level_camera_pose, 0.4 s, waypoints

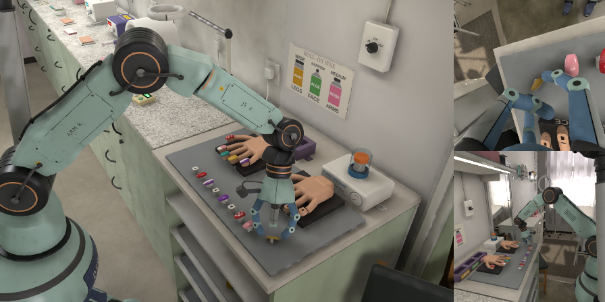R 106 697 638, -7 93 -37, 18 38 91, 46, tips 0 28 102, 28 16 146, -28 16 146. Base. Camera 1619, 0 58 82, 100 1 0
R527674410493593463518538591046t500500500i500500500m500500500 B500500500

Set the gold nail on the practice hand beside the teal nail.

R526677409495594465516535592046i499500500
